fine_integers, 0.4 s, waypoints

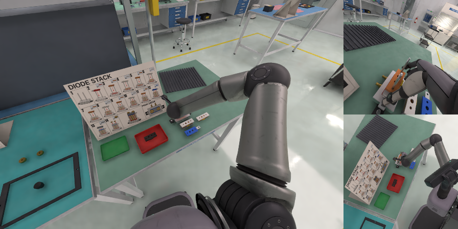R 526 -209 71, 44 10 -89, 21 -98 -1, 60, tips 13 -10 103, 12 90 104, 6 36 62, -9 34 55. Base. Head -18 52. Camera 123 -25 601, 58 -19 -79, -31 -95 0
52640,-20950,7083,-29883,-3165,-7071,6042,1321,-1015,10335,1243,8954,10353,562,3621,6200,-858,3368,5523,0,0,0,-3146,9080

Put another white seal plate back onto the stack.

48879,-25397,8087,-29885,-3161,-7070,6051,1310,-1039,10369,1247,8953,10320,563,3674,6151,-859,3367,5533,4,-1,-2,-3142,9053
